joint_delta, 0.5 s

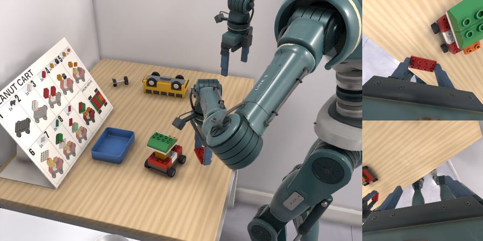R joints 121 -4 -134 107 -62 42 -94, 352 14 214, 0 0 -100, 0 -100 0, 110. L joints -3 67 -33 128 48 -79 104, 266 305 82, 1 2 -100, 82 -58 0, 63. Torso joints 466. Base. Camera -220 1039 840, 49 -64 -59, -79 -61 1

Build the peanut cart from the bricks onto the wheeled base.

R499499499500499499500500 L535534596522607419684488 T501 B500500500
